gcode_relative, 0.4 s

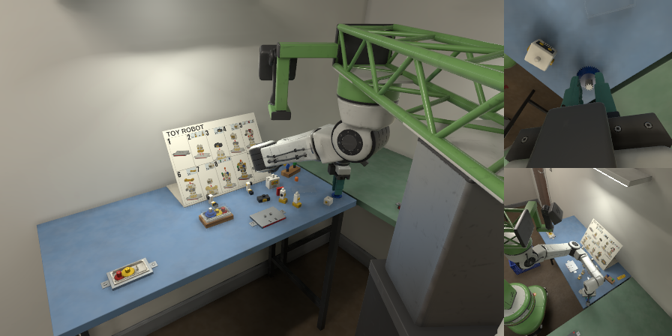R 705 -92 30, 0 0 -100, 100 5 0, 22. Base. Camera -423 299 733, 88 -4 -47, -4 -100 1

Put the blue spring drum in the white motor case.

G91 G1 X0.3 Y-0.1 Z-0.3 A0.0 B0.0 C0.0 S0.2
